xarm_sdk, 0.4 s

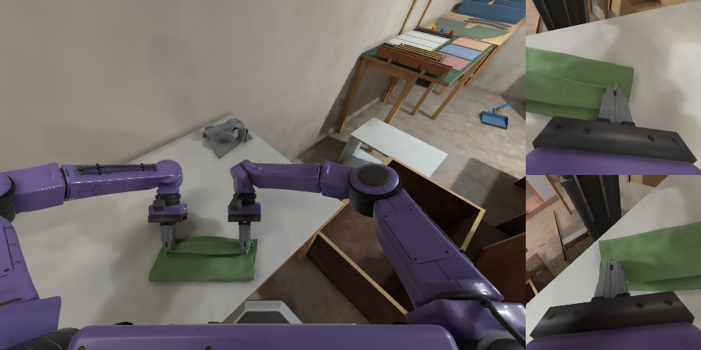R 326 53 839, -79 -1 -62, 0 100 0, 4. L 325 281 840, -78 -1 -62, -1 100 0, 3. Base. Head 0 52. Camera 126 0 1428, 62 0 -78, 0 -100 0
right.set_servo_cartesian([326.5, 52.8, 839.4, -179.6, -51.8, 180.0])
right.set_gripper_position(33)
left.set_servo_cartesian([324.9, 281.1, 839.6, 179.8, -51.7, -179.2])
left.set_gripper_position(31)
base.move(0.0, 0.0, 0.0)
head.move(-0.1, 51.6)

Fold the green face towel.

right.set_servo_cartesian([322.2, 52.0, 873.1, -179.6, -50.3, 179.8])
right.set_gripper_position(10)
left.set_servo_cartesian([321.0, 281.1, 873.8, 180.0, -50.2, -179.4])
left.set_gripper_position(11)
head.move(0.0, 51.6)
